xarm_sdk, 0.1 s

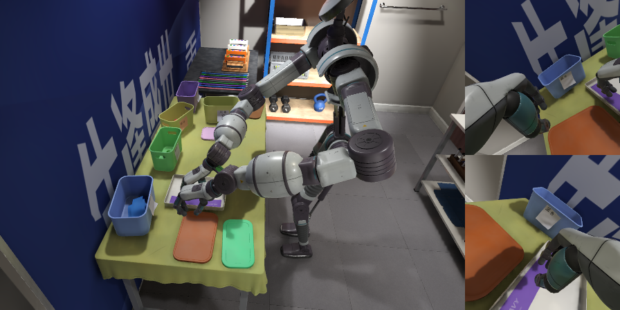R 629 392 62, 1 0 -100, 97 25 1, 22, tips 22 37 153, 30 80 155, 6 80 154. L 594 619 217, 15 -1 -99, -99 0 -15, 23, tips 21 -36 153, 30 -79 154, 6 -79 154. Base. Camera 384 1386 1125, 6 -78 -63, -100 -9 2
right.set_servo_cartesian([629.2, 391.9, 62.1, 179.3, 0.1, 104.7])
right.set_gripper_position(160)
right.move_thumb(21.8, 36.8, 153.3)
right.move_index(30.0, 79.5, 154.5)
right.move_middle(5.6, 79.6, 154.3)
left.set_servo_cartesian([593.6, 619.3, 216.9, -171.5, -0.4, -90.3])
left.set_gripper_position(161)
left.move_thumb(21.1, -36.3, 153.2)
left.move_index(29.8, -79.3, 154.4)
left.move_middle(5.9, -79.3, 154.4)
base.move(0.0, 0.0, 0.0)

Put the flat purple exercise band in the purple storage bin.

right.set_servo_cartesian([629.5, 388.8, 39.1, 179.8, -0.1, 104.7])
right.set_gripper_position(159)
right.move_thumb(21.7, 36.9, 153.3)
right.move_index(30.1, 79.6, 154.0)
right.move_middle(5.8, 79.8, 154.0)
left.set_servo_cartesian([593.8, 620.3, 216.8, -171.5, -0.4, -90.3])
left.set_gripper_position(162)
left.move_thumb(21.5, -35.8, 153.0)
left.move_index(29.7, -79.6, 154.2)
left.move_middle(5.8, -79.2, 154.4)
base.move(0.0, -0.1, 0.0)
